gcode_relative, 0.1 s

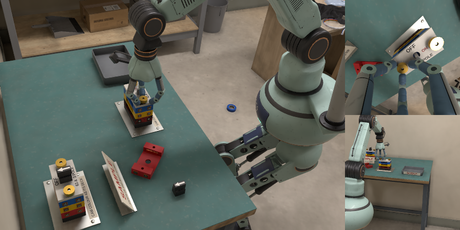R 489 203 112, 0 -1 -100, -76 -65 1, 31, tips 0 -23 146, 20 12 146, -21 12 147. Camera 505 1014 796, -9 -73 -68, -100 5 9

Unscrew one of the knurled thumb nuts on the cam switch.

G91 G1 X0.3 Y-0.3 Z-0.2 A0.0 B0.0 C0.0 S24.1
M100 (thumb) 0.0 4.0 0.0
M100 (index) -4.4 -1.5 -0.1
M100 (middle) 4.6 -2.9 -0.1
